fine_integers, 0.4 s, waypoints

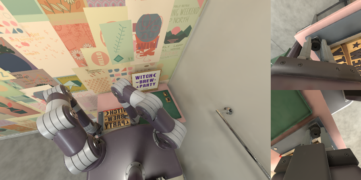R 228 -47 42, 0 1 -100, -93 37 0, 27. L 230 268 46, 0 0 -100, 79 -61 0, 27. Base. Head -12 54. Camera 12 -8 896, 57 -12 -81, -20 -98 0
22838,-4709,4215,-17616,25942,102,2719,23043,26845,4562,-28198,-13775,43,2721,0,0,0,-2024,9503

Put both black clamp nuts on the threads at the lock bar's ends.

22940,-5194,4046,-17511,26029,-89,4219,23008,26504,4385,-28198,-13777,62,4218,-6,-24,-5,-2021,9503
